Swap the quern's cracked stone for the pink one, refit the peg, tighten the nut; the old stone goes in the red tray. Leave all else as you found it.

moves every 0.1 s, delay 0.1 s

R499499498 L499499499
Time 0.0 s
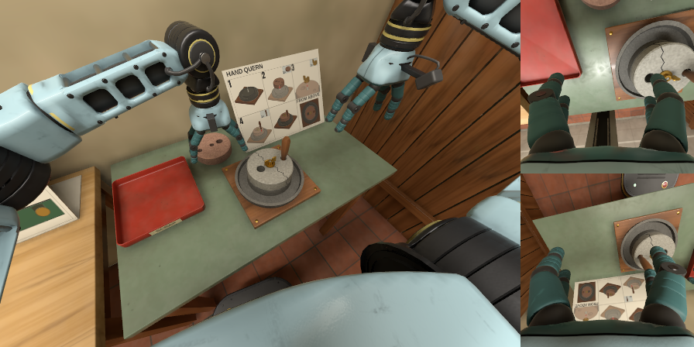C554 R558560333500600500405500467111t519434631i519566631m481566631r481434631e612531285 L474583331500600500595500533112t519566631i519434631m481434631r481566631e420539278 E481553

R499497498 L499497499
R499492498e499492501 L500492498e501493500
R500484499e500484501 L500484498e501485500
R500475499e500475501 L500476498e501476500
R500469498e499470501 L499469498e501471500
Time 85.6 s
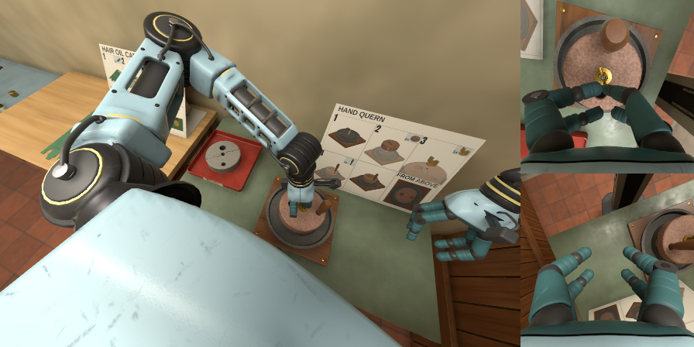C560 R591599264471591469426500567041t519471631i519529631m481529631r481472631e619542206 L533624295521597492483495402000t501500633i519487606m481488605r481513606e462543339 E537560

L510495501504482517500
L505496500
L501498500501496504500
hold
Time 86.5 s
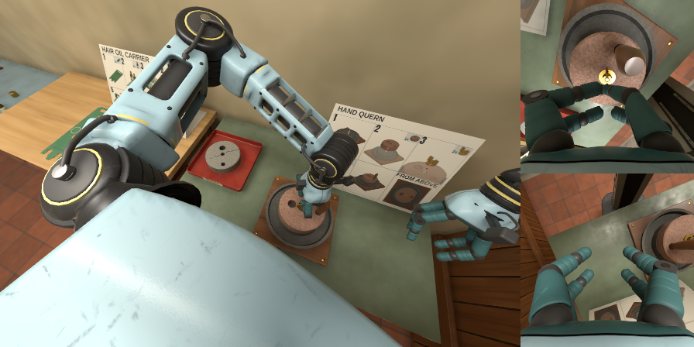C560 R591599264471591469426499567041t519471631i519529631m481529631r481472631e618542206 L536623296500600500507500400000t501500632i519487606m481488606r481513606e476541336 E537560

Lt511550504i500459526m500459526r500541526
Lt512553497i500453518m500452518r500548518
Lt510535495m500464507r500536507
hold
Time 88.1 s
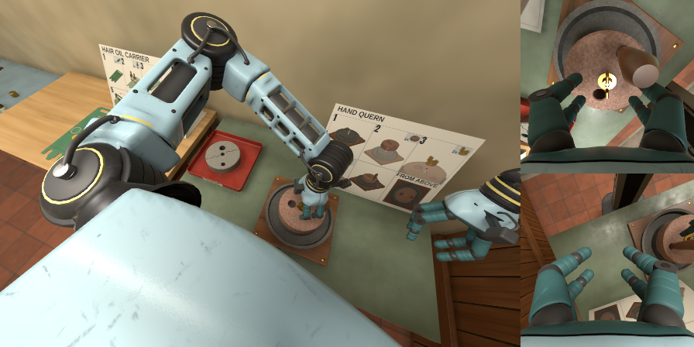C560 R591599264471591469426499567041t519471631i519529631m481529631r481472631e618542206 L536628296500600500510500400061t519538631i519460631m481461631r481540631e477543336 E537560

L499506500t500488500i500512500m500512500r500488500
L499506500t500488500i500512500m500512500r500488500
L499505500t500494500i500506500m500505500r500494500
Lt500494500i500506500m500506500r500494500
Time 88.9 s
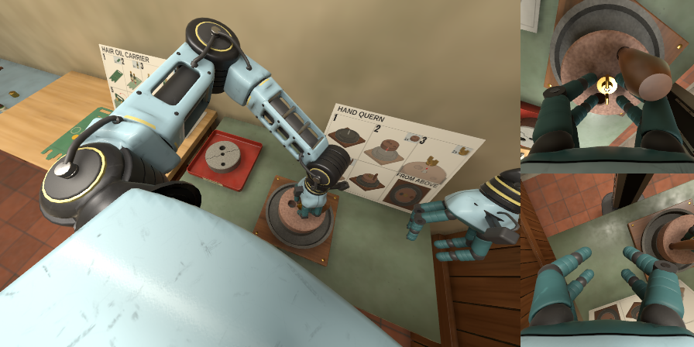C560 R591599264471591469426499567041t519471631i519529631m481529631r481472631e618542206 L536631296500600500510500400022t519517631i519479631m481479631r481521631e478544336 E537560

Lt500494500i500506500m500506500r500494500
Lt500495500i500506500m500506500r500494500
Li500506500m500506500r500494500
Li500503500m500503500r500496500
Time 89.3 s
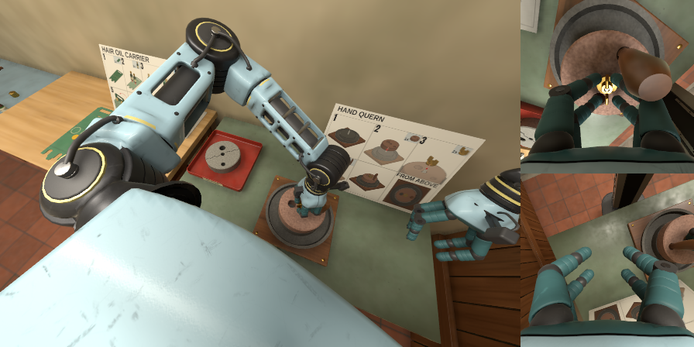C560 R591599264471591469426499567041t519471631i519529631m481529631r481472631e618542206 L536631296500600500510500400009t519511631i519486631m481486631r481514631e478544336 E537560

Lt500495498i500508497m500507497r500492497
Lt500499500i500502500m500503500r500497500
Li500505500m500505500r500495500
Lt500496498i500506498m500505498r500495498
L498500500t500484492i500522488m500522488r500478488
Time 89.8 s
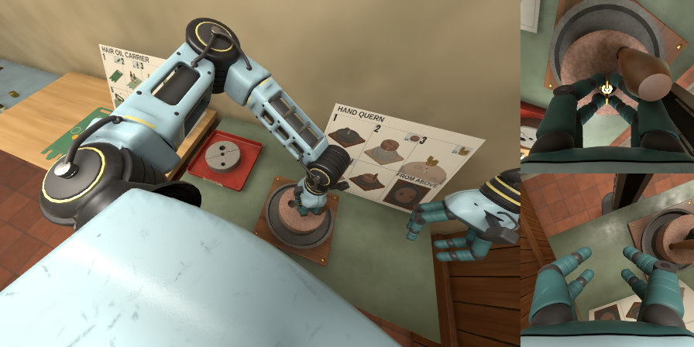C560 R591599264471591469426499567041t519471631i519529631m481529631r481472631e618542206 L536631296500600500510500400003t519510631i519490631m481490631r481509631e478544336 E537560

Lt500475484i500534474m500534475r500466474
Lt500473482i500537469m500537470r500463469
L499499500500504499500i500537470m500536471r500464470
L499499500500508499500i500536471r500464471
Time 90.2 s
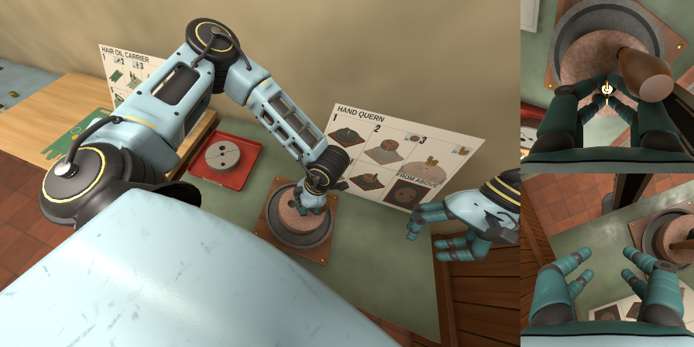C560 R591599264471591469426499567041t519471631i519529631m481529631r481472631e618542206 L535631296500600500510500400000t519507630i519493630m481492630r481507630e478544336 E537560

L499499500500515500500
L499499500500521500500
L499499500500525500500
L499499500500527499500
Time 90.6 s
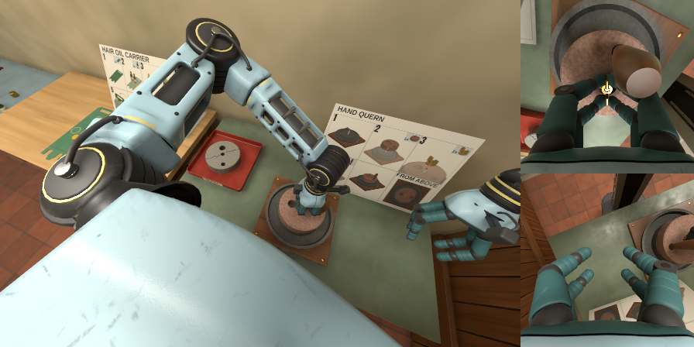C560 R591599264471591469426499567041t519471631i519529631m481529631r481472631e618542206 L536631296500600500496500400000t519507630i519492630m481493630r481507630e478544336 E537560

L499499500500527499500
L499499500500526500500
L499499500500522500500t500476484i500537470m500535472
L499499500500517500500
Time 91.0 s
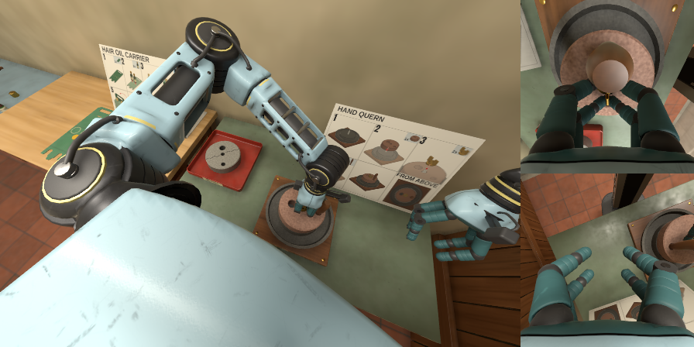C560 R591599264471591469426499567041t519471631i519529631m481529631r481472631e618542206 L536631296500600500463500407000t519506629i519492630m481494629r481508630e478544336 E537560

Lt500477485m500533474r500462470
hold
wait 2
L499499499500501499500t499483490i500532479m500525483r500468479
L499498499501499499500t500494497i500512494m500509495r500488494
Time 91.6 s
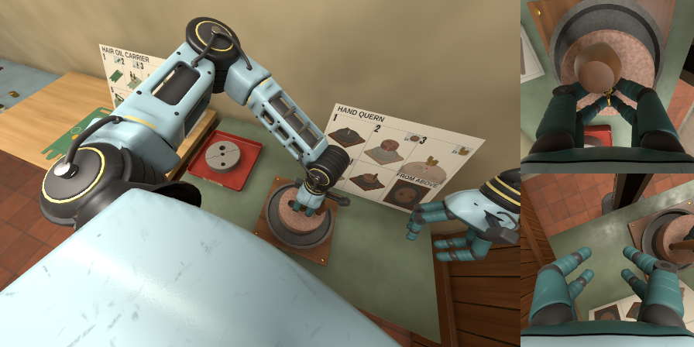C560 R591599264471591469426499567041t519471631i519529631m481529631r481472631e618542206 L536631296500600500454500411000t519505629i519490631m481496629r481510631e478544336 E537560

L499498500501497500500t500501500i500499500m500499500r500501500e502497499
L499497500500496500500t500503500i500497500m500497500r500503500e500496500
L499492500t500504500i500495500m500496500r500505500
L499484499t500511500i500490500m500489500r500509500
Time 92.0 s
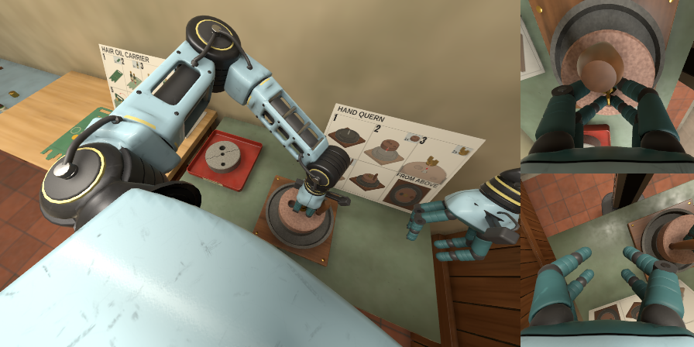C560 R591599264471591469426499567041t519471631i519529631m481529631r481472631e618542206 L536631296500600500457500410003t519507630i519488631m481493630r481512631e479543335 E537560

L498469499t500513501i500493500m500489501
L498454500t500509501r500505500
L497438501m500495501r500501500
L493431504t500500501
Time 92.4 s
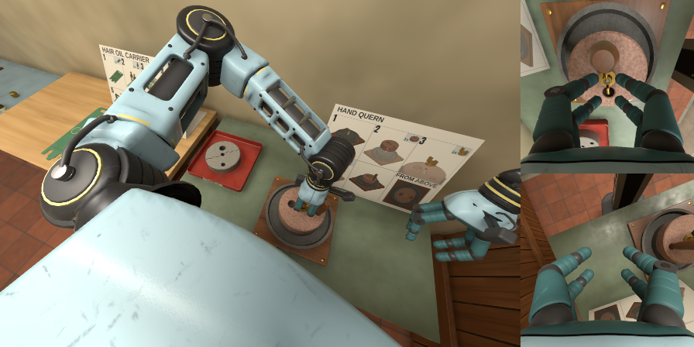C560 R591600264471591469426499567041t519471631i519529631m481529631r481472631e618542206 L536623296501600500458500409022t519519630i519481631m481483630r481520631e476539336 E537560

L476443517
L457463531e438488504
L442482543e422499502
L435492548
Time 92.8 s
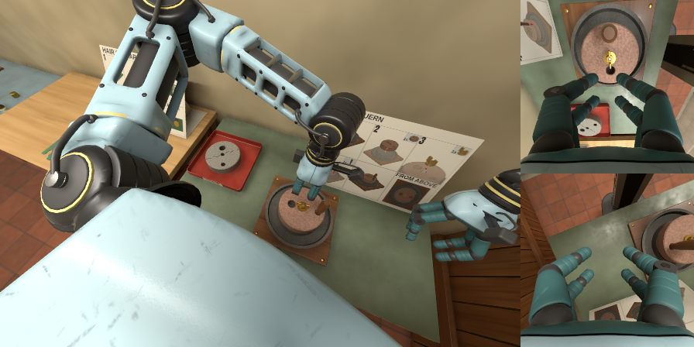C560 R590600264471591469426499567041t519471631i519529631m481529631r481472631e618542206 L529603301501600500458501409023t519519631i519480631m481481631r481519631e463531337 E537560

L433497549
L433498549
L434499549
L435499548
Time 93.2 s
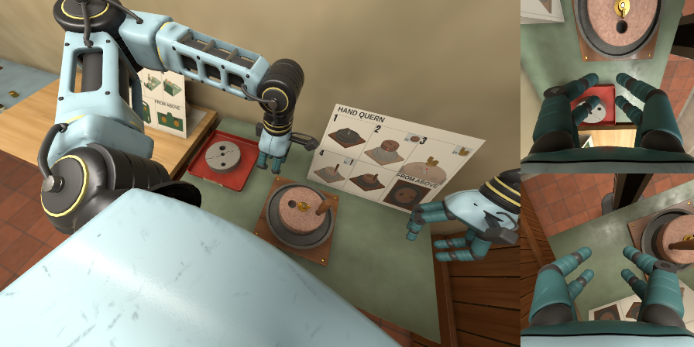C560 R591599264471591469426499567041t519471631i519529631m481529631r481472631e619542206 L509601318502600500458500409023t519519631i519480631m481481631r481519631e433536334 E537560

L439500544
L446500538
L460500529
L473499520
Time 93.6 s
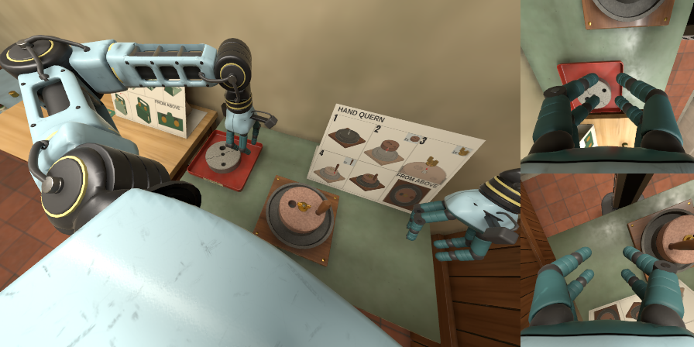C560 R591599264471591469426499567041t519471631i519529631m481529631r481472631e619542206 L488601333502600499458500409023t519519631i519480631m481481631r481519631e412546322 E537560

L485499510
hold
hold
L499500499
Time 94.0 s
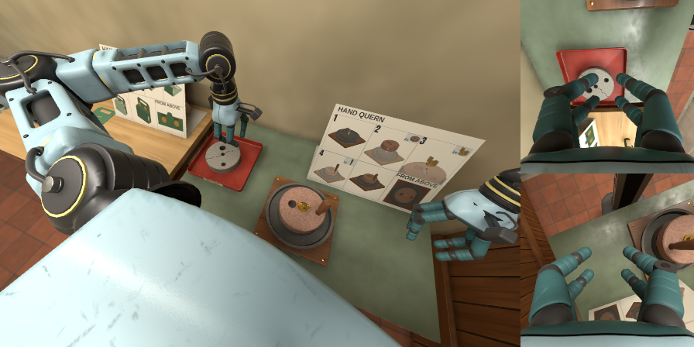C560 R591600264471591469426500567041t519471631i519529631m481529631r481472631e619542206 L481601339501600500458500409023t519519631i519480631m481481631r481519631e407549318 E537560

hold
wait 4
L501499498
hold
hold
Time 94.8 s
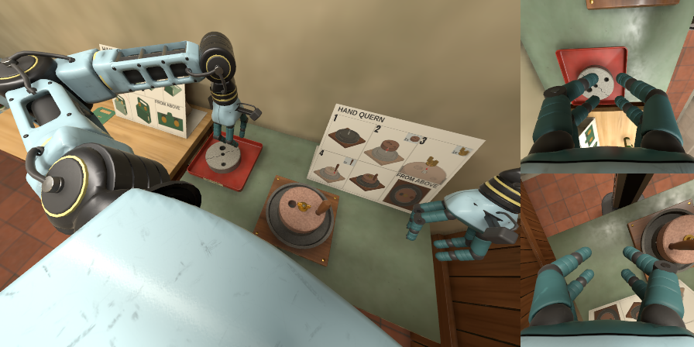C560 R591600264471591469426500567041t519471631i519529631m481529631r481472631e619542206 L481601339500600500458500409023t519519631i519480631m481481631r481519631e407549318 E537560

hold
hold
hold
hold
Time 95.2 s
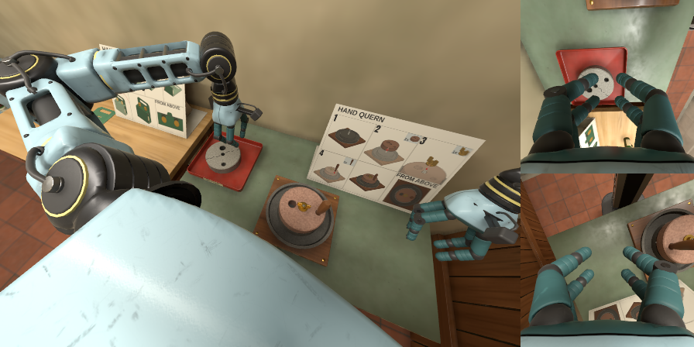C560 R591600264471591469426500567041t519471631i519529631m481529631r481472631e619542206 L482601338500600500458500409023t519519631i519480631m481481631r481519631e408549318 E537560

hold
hold
hold
hold
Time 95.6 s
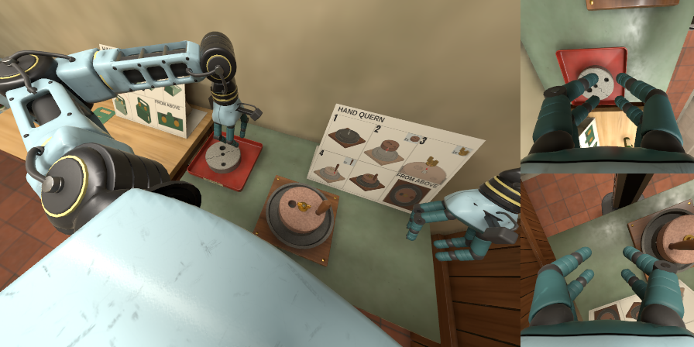C560 R591600264471591469426500567041t519471631i519529631m481529631r481472631e619542206 L482601338500600500458500409023t519519631i519480631m481481631r481519631e408549318 E537560

done
